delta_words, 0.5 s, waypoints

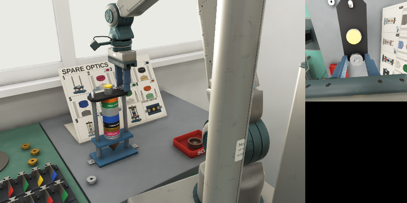R -101 290 834, 0 100 0, -56 0 83, 39. Camera 541, -1 39 92, 100 1 0

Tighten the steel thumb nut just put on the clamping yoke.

R right 1 ccw 40 close 39
